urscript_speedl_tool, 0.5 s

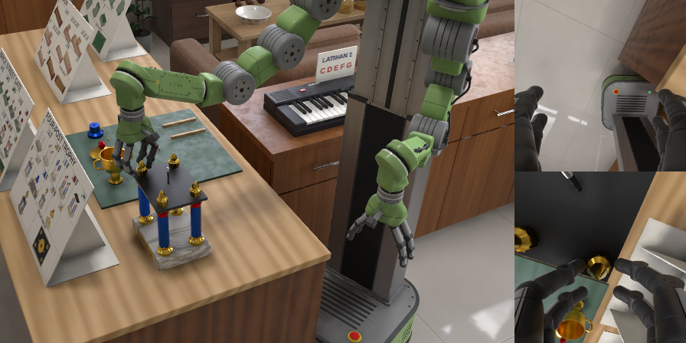R -277 981 1396, 0 100 0, -65 0 -76, 33, tips 19 -24 147, 18 24 147, -18 23 146, -18 -24 147. L 346 1054 1196, 0 100 0, -78 0 63, 126, tips 18 74 147, 18 -74 147, -18 -74 147, -18 74 147. Base. Camera 1956, 2 58 82, 100 -4 0

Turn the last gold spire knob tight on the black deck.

speedl(in_tool([0.019, 0.031, 0.000, -0.01, 0.01, -2.21]), a=5) # right
rq_move(189) # right
set_thumb([0.000, 0.000, 0.000]) # right
set_index([0.000, 0.000, 0.000]) # right
set_middle([0.000, 0.000, 0.000]) # right
set_ring([0.000, 0.000, 0.000]) # right
speedl(in_tool([0.000, 0.000, 0.000, 0.00, 0.00, 0.00]), a=5) # left
rq_move(0) # left
set_thumb([0.000, 0.000, 0.000]) # left
set_index([0.000, 0.000, 0.000]) # left
set_middle([0.000, 0.000, 0.000]) # left
set_ring([0.000, 0.000, 0.000]) # left
set_base([0.000, 0.000, 0.000])
